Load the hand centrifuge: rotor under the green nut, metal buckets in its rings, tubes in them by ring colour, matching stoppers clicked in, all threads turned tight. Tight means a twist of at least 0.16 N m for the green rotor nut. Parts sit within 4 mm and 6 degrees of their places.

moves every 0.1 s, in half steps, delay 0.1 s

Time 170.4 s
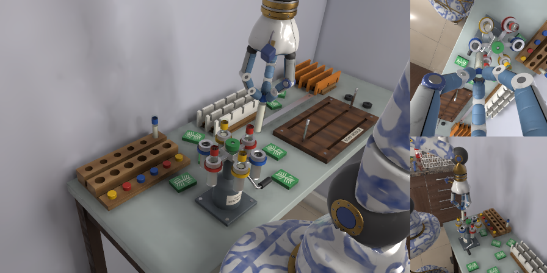C536 R537589401499600500429499570012t500487646i512507646m487508646e567503330

R503528499
R500512500
hold
hold
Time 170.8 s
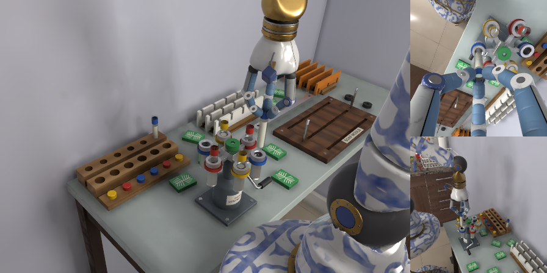C536 R537595401500600500429500570012t500487646i512507647m488507646e567502331

R500512500
R500524500
R500528500
R500526500
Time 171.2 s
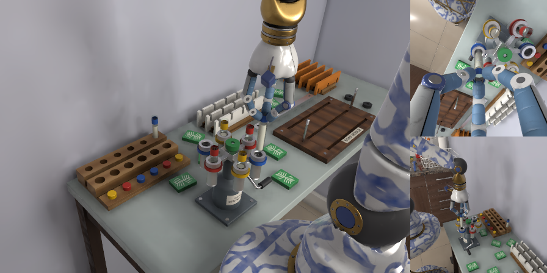C536 R537597401500600500429500570012t500487646i512507647m488507646e566502332

R500534500
R500544500i490494495m509492495
R500550500
R501550498
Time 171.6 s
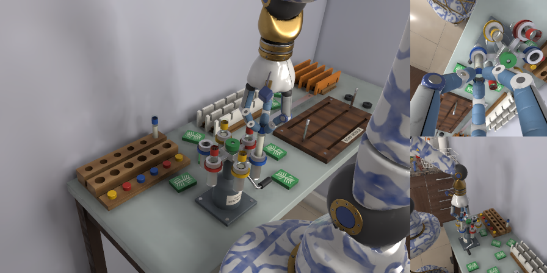C536 R537605401500600500429500570012t500487646i512507647m487507646e564502335

R501542498
R501530498
R501514498
hold
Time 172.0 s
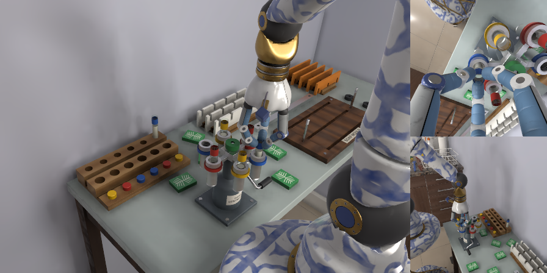C536 R537614400500600500429500571012t500487646i512507646m487507646e561503339

hold
Rt500508496i492495495m509494495
Rt500504498i496498498m504497498
Rt500499500i501500500m499500500
Rt500499500i501500500
Rt500498500i501501500m499501500
Rt500498500i502501500m498501500
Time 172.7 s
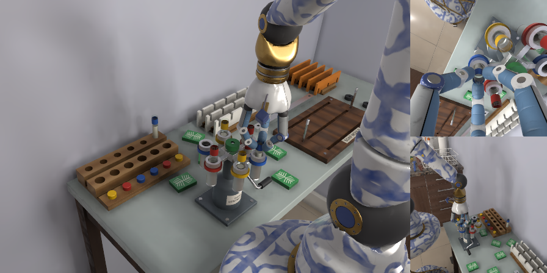C536 R537614400500600500429500571016t500485647i513508647m485507647e561503340

Rt500496500i503502500m497502500
Rt500494500i505503500m495503500
Rm497503500
Ri503502500
hold
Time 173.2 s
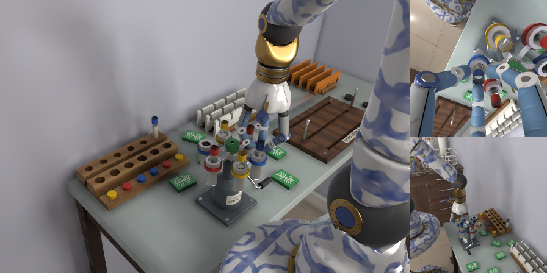C536 R537614400500600500429500571026t500479647i517510647m481510647e561503340

R499486502
R499468502
R497446503
R493426508
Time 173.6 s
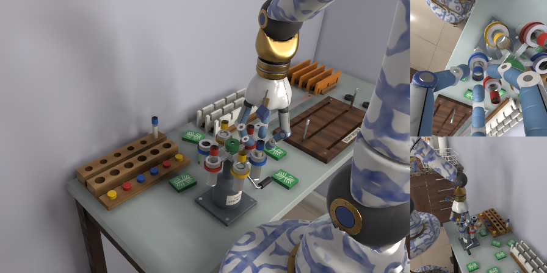C536 R537610401500600500429500571028t500478647i519511647m481511647e563502336

R473428526
R451444546
R433480560
R426514566
